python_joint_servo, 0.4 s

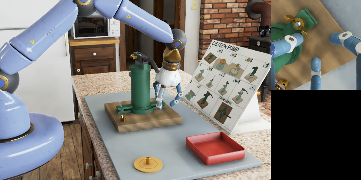R joints -7 45 -13 77 28 66 58, 604 60 989, -5 27 -96, 28 -92 -27, 48, tips 0 -31 147, 28 16 147, -28 16 146. Torso joints 588. Base. Camera 193 -940 1377, 28 91 -30, 96 -29 -2
arm.servo_j([-0.128, 0.780, -0.234, 1.338, 0.480, 1.152, 1.006])
arm.gripper.move(0.048)
arm.move_thumb(0.000, -0.031, 0.147)
arm.move_index(0.028, 0.016, 0.147)
arm.move_middle(-0.028, 0.016, 0.146)
torso.move(0.588)
base.move(0.000, 0.000, 0.000)

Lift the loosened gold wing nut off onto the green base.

arm.servo_j([-0.259, 0.833, -0.233, 1.204, 0.308, 1.233, 0.945])
arm.gripper.move(0.012)
arm.move_thumb(0.000, -0.015, 0.147)
arm.move_index(0.011, 0.007, 0.147)
arm.move_middle(-0.012, 0.007, 0.147)
